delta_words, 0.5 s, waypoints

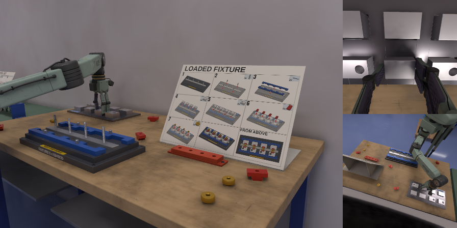R -357 265 1325, 1 100 0, 77 -1 -63, 60. Base. Camera 1164, 0 22 98, 100 2 0

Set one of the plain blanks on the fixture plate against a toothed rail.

R up 43 tipaway 0 close 10 B500500500
